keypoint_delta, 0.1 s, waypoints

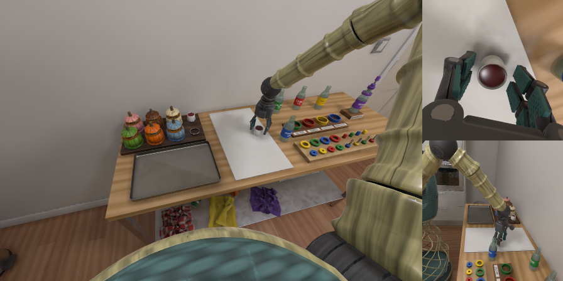R 259 563 655, -1 100 0, 86 1 -51, 62. Base. Head -16 45. Camera 619, 0 71 70, 100 0 0

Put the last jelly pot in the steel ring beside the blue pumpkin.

R500510500499500500500500500 B500500500 E501500
